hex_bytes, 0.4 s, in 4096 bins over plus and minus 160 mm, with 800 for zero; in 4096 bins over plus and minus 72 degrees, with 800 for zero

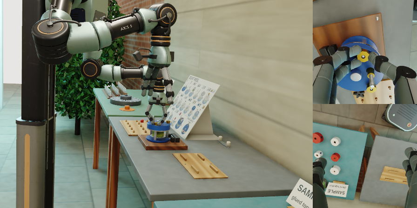R 17 170 1107, 3 100 0, -47 1 88, 126, tips 0 -75 146, 12 74 147, -12 74 147. L 26 395 1734, 0 100 0, -100 0 1, 9, tips 0 14 145, 12 -14 146, -12 -12 146. Base. Camera 519, 1 18 98, 100 -7 0

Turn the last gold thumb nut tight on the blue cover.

7FD8037FF8008008000008008008008008008008008008007F6800801802801BF7FFF8007E97F680080F7FA80081A7F3800800800
